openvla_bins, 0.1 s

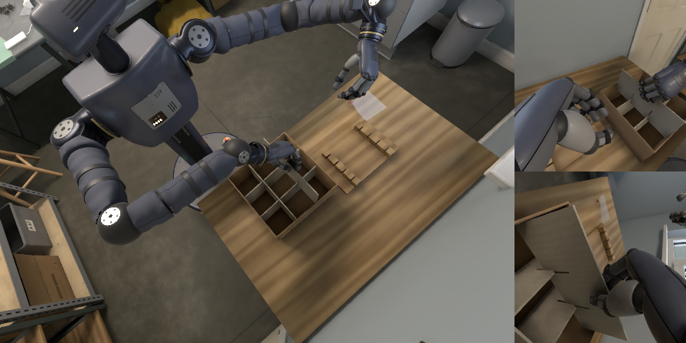R 102 -15 791, 49 60 63, 63 -75 21, 0, tips 15 40 125, 21 55 126, 4 53 126, -12 50 122, -28 51 109. L 239 -234 714, -51 50 69, -35 -86 36, 18, tips 15 -30 125, 21 -63 126, 4 -63 125, -13 -63 121, -27 -66 110. Base. Camera 924, -14 -33 -93

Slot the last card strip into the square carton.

129 130 133 128 128 128 0 128 128 128 128 128 128 128 128 128 128 128 128 128 128 128 128 128 128 128 128 128 49 128 128 128 128 128 128 128 128 128 128 128 128 128 128 128 128 128 128
